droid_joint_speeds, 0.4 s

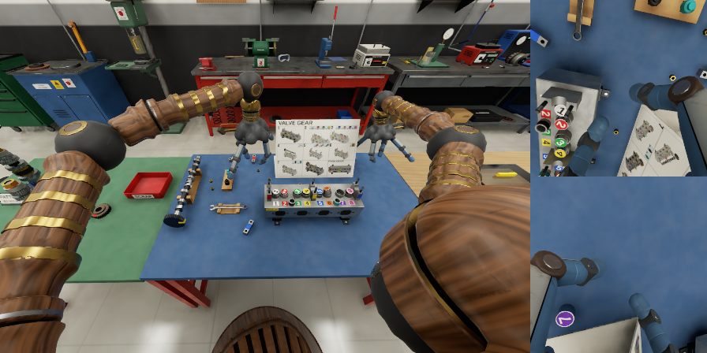R joints 66 90 -98 49 83 -98 -129, 593 -839 101, -31 -12 -94, -36 93 0, 46, tips 0 -33 179, 146 0 157, 0 33 179, -144 0 160. L joints 1 95 -86 78 94 -95 -66, 667 -186 221, 0 0 -100, 79 61 0, 42, tips 0 31 179, 146 0 157, 0 -31 179, -146 0 157. Torso joints 269. Base. Head -20 45. Camera 114 -33 695, 66 -24 -71, -35 -94 0

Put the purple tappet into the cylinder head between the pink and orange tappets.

[-0.03, -0.07, -0.01, -0.05, -0.05, 0.05, -0.01, 0.76, 0.000, 0.000, 0.000, 0.000, 0.000, 0.000, 0.000, 0.000, 0.000, 0.000, 0.000, 0.000, 0.00, 0.00, 0.00, 0.00, 0.00, 0.00, 0.00, 0.78, 0.000, 0.000, 0.000, 0.000, 0.000, 0.000, 0.000, 0.000, 0.000, 0.000, 0.000, 0.000, 0.000, 0.000, 0.000, 0.000, 0.00, 0.00]
